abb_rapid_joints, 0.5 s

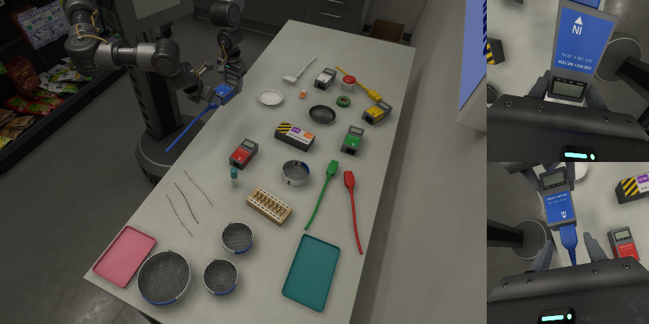R joints 87 28 -87 78 -68 25 -137, 587 -110 196, -11 58 -81, 98 19 0, 58. L joints 101 -1 -111 78 -71 15 -90, 554 25 162, 0 0 -100, -98 -19 0, 60. Torso joints 762. Base. Camera 1329 -644 944, -46 43 -78, 69 73 0
T_ROB_R: MoveAbsJ [87.0,28.3,-86.5,77.7,-67.7,24.8,-137.0], vmax, fine, tool0;
T_ROB_R: g_MoveTo 58.0;
T_ROB_L: MoveAbsJ [101.2,-0.6,-111.5,78.2,-71.0,15.2,-90.0], vmax, fine, tool0;
T_ROB_L: g_MoveTo 59.7;
Set_torso [762.2];
Set_base [0.0,0.0,0.0];

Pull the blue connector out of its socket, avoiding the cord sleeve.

T_ROB_R: MoveAbsJ [84.3,27.6,-87.2,77.5,-65.4,22.8,-137.5], vmax, fine, tool0;
T_ROB_L: MoveAbsJ [101.3,-0.2,-111.2,78.6,-70.8,15.0,-89.8], vmax, fine, tool0;
T_ROB_L: g_MoveTo 49.9;
Set_base [0.1,0.0,0.0];
